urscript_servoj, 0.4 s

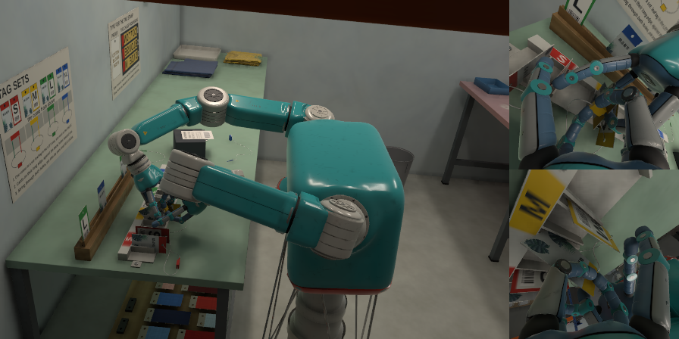R joints 101 25 -93 56 -44 98 50, 461 -59 70, -57 8 -82, -82 1 57, 0, tips 0 -5 111, 76 0 121, 0 6 111, -76 0 122. L joints 109 14 -100 111 -142 95 125, 467 -34 72, 88 -2 -48, 47 -8 88, 9, tips 0 11 111, 76 0 122, 0 -11 111, -85 0 117. Torso joints 311. Base. Camera 218 1046 788, 1 -89 -46, -100 -5 8
servoj([1.7564, 0.4309, -1.6276, 0.9745, -0.7676, 1.7067, 0.8671]) # right
rq_move(255) # right
set_thumb([0.000, -0.005, 0.111]) # right
set_index([0.076, 0.000, 0.121]) # right
set_middle([0.000, 0.006, 0.111]) # right
set_ring([-0.076, 0.000, 0.122]) # right
servoj([1.8942, 0.2525, -1.7527, 1.9423, -2.4763, 1.6499, 2.1732]) # left
rq_move(237) # left
set_thumb([0.000, 0.011, 0.111]) # left
set_index([0.076, 0.000, 0.122]) # left
set_middle([0.000, -0.011, 0.111]) # left
set_ring([-0.085, 0.000, 0.117]) # left
set_torso([0.311])
set_base([0.000, 0.000, 0.0000])

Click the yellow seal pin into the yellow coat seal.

servoj([1.7412, 0.4633, -1.6127, 1.0058, -0.7571, 1.6741, 0.8719]) # right
set_thumb([0.000, 0.010, 0.096]) # right
set_middle([0.000, -0.014, 0.093]) # right
servoj([1.8936, 0.2460, -1.7511, 1.9339, -2.4727, 1.6513, 2.1701]) # left
rq_move(255) # left
set_thumb([0.000, -0.005, 0.097]) # left
set_middle([0.000, 0.012, 0.090]) # left
set_ring([-0.086, 0.000, 0.117]) # left
set_base([0.000, 0.000, 0.0001])
